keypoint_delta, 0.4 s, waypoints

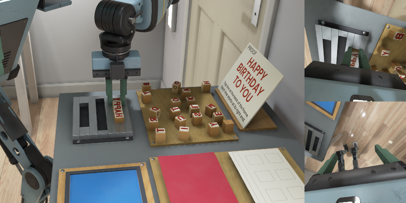R -301 299 564, 0 100 0, -59 0 -81, 110. L -72 470 807, 0 100 0, 99 0 16, 20. Base. Camera 493, 2 51 86, 100 -4 0

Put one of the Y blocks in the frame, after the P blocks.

R500500500 L500502500512500503488500499 B500500500
